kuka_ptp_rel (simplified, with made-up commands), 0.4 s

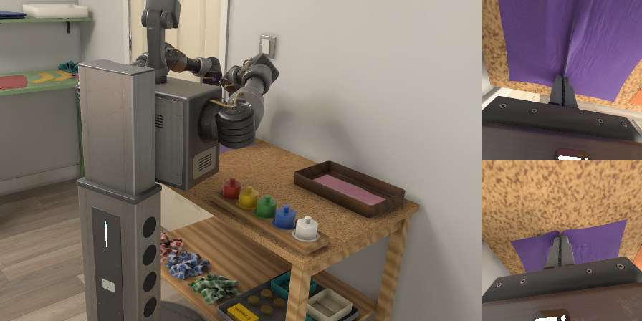R joints 106 -13 -126 59 -62 33 -85, 601 19 13, 1 1 -100, -94 33 0, 2. L joints 103 7 -129 51 -67 33 27, 678 209 13, 0 0 -100, -94 33 -1, 2. Torso joints 594. Base. Camera -1073 -882 687, 82 43 -36, 48 -87 6

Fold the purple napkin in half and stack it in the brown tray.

R: PTP_REL {A1 3.68, A2 0.14, A3 0.79, A4 0.33, A5 -1.79, A6 2.97, A7 -0.67}
R: GRIP(5.1)
L: PTP_REL {A1 3.51, A2 -0.04, A3 0.05, A4 0.52, A5 -2.66, A6 2.25, A7 -1.06}
L: GRIP(0.4)
